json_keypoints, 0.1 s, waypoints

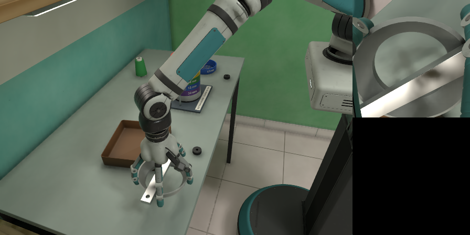R 537 441 100, 0 0 -100, 100 -3 0, 137, tips 0 -80 147, 91 -30 144, 45 60 146, -44 59 147, -89 -29 145. Camera 317 868 671, 29 -74 -61, -95 -32 -6
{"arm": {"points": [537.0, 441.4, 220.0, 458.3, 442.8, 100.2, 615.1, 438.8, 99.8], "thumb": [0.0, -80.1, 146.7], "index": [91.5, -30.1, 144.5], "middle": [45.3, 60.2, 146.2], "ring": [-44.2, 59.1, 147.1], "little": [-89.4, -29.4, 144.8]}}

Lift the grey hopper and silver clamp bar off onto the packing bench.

{"arm": {"points": [536.1, 456.1, 186.7, 465.4, 458.0, 66.5, 607.3, 455.3, 66.8], "thumb": [1.0, -59.5, 149.3], "index": [91.3, -30.1, 144.6], "middle": [36.9, 43.2, 147.2], "ring": [-37.8, 46.1, 148.8], "little": [-89.1, -29.2, 145.0]}}
